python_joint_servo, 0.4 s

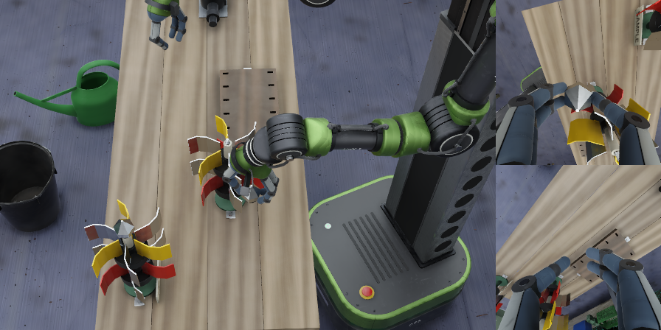R joints 29 14 93 35 -87 127, 543 -401 267, -4 6 -100, -86 -50 0, 23, tips 0 -21 145, 12 20 147, -12 20 147. L joints -12 5 101 18 -69 153, 537 89 244, 0 0 -100, 78 -63 0, 33, tips 0 25 145, 12 -25 146, -12 -24 147. Torso joints 840. Base. Camera 873 844 1543, -23 -52 -82, -91 41 -1
right.servo_j([0.510, 0.246, 1.619, 0.618, -1.521, 2.208])
right.gripper.move(0.023)
right.move_thumb(0.000, -0.021, 0.145)
right.move_index(0.012, 0.020, 0.147)
right.move_middle(-0.012, 0.020, 0.147)
left.servo_j([-0.216, 0.082, 1.763, 0.308, -1.212, 2.665])
left.gripper.move(0.033)
left.move_thumb(0.000, 0.025, 0.145)
left.move_index(0.012, -0.025, 0.146)
left.move_middle(-0.012, -0.024, 0.147)
torso.move(0.840)
base.move(0.000, 0.000, 0.000)

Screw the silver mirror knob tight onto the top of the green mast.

right.gripper.move(0.024)
right.move_index(0.012, 0.020, 0.146)
right.move_middle(-0.012, 0.021, 0.147)
left.servo_j([-0.343, 0.188, 1.818, 0.360, -1.401, 2.626])
left.gripper.move(0.018)
left.move_thumb(0.000, 0.009, 0.139)
left.move_index(0.012, -0.013, 0.143)
left.move_middle(-0.012, -0.012, 0.143)
